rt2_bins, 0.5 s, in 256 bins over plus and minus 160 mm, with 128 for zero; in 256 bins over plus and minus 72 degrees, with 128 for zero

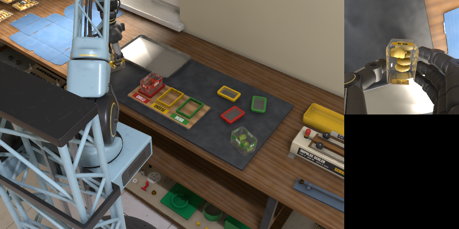R 642 401 72, 0 0 -100, 48 87 0, 52, tips 0 -39 176, 30 37 178, 0 37 178, -30 37 178. Base. Camera -445 -563 1119, 61 37 -70, 52 -86 0

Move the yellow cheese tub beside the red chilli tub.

0 127 123 179 128 128 131 193 128 128 128 128 128 128 128 128 128 128 128 128 128 128 128
